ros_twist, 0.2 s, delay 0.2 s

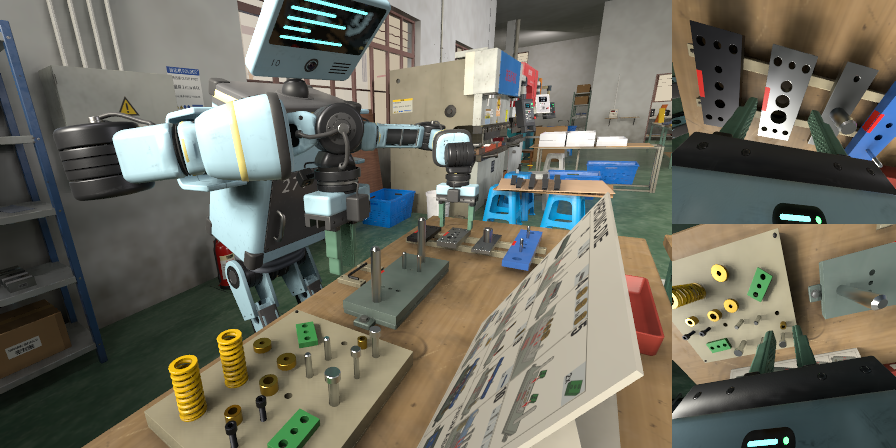R 451 -273 163, 1 0 -100, -9 100 0, 24. L 400 317 67, 0 0 -100, 100 10 0, 72. Base. Camera 784 -653 377, -64 71 -28, 75 66 -6

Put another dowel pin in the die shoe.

right_twist: {linear: {x: 0.023, y: -0.089, z: -0.133}, angular: {x: 0.00, y: 0.00, z: 0.00}}
right_gripper: {position: 0.024}
left_twist: {linear: {x: 0.000, y: 0.000, z: 0.000}, angular: {x: 0.00, y: 0.00, z: 0.00}}
left_gripper: {position: 0.072}
cmd_vel: {linear: {x: 0.000, y: 0.000}, angular: {z: 0.00}}
